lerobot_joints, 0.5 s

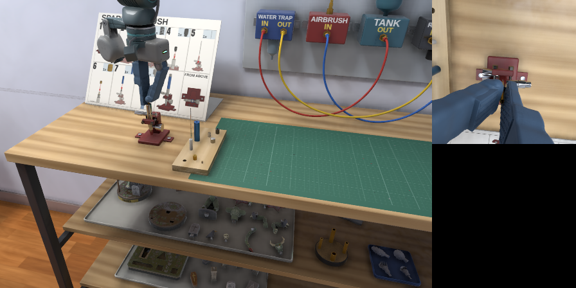R joints -4 61 88 1 31 -1, 636 43 117, 0 1 -100, -7 100 1, 4. Torso joints 336. Camera 72 -469 417, 76 42 -50, 49 -87 1
{"j1.pos": -3.8, "j2.pos": 60.7, "j3.pos": 87.8, "j4.pos": 1.1, "j5.pos": 31.2, "j6.pos": -0.9, "grip.pos": 4, "t1.pos": 336.1}

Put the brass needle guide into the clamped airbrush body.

{"j1.pos": -3.5, "j2.pos": 60.8, "j3.pos": 87.7, "j4.pos": 2.0, "j5.pos": 31.3, "j6.pos": -2.0, "grip.pos": 16, "t1.pos": 336.1}
